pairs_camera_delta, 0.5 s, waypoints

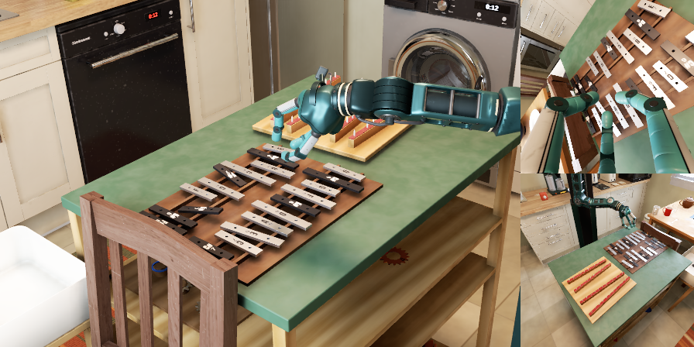R 53 -57 1402, -53 52 67, 73 68 6, 30, tips 0 -23 152, 20 12 152, -20 12 152. Base. Camera 802, -5 -87 -48

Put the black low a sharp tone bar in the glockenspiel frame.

position x=+12 y=-2 z=+16 rotation rx=-10.5 ry=+12.7 rz=-5.4 grip=+1 thumb thumb_x=+0 thumb_y=+0 thumb_z=+0 index index_x=+0 index_y=+0 index_z=+1 middle middle_x=+0 middle_y=+0 middle_z=+1 | base forward=+0 left=+0 turn_left=+0.0
